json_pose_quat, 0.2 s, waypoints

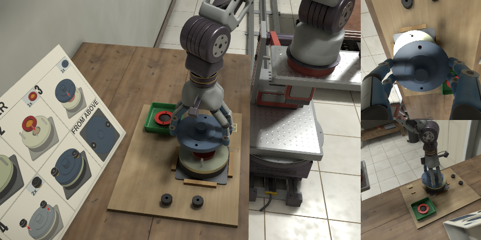R 763 -329 107, 0 0 -100, -12 -99 0, 112, tips 19 -64 148, 18 64 148, -18 64 148, -18 -64 148. Base. Camera 1399 -283 720, -73 -11 -67, -15 99 0
{"arm": {"position": [0.763, -0.329, 0.107], "rotation": [0.001, -0.998, 0.062, 0.002], "gripper": 0.112, "thumb": [0.019, -0.064, 0.148], "index": [0.018, 0.064, 0.148], "middle": [-0.018, 0.064, 0.148], "ring": [-0.018, -0.064, 0.148]}, "base": [0.000, 0.000, 0.000]}

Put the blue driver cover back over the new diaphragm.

{"arm": {"position": [0.760, -0.319, 0.108], "rotation": [0.001, -1.000, 0.010, 0.002], "gripper": 0.097, "thumb": [0.018, -0.041, 0.150], "index": [0.018, 0.027, 0.149], "middle": [-0.018, 0.027, 0.149], "ring": [-0.018, -0.026, 0.149]}}
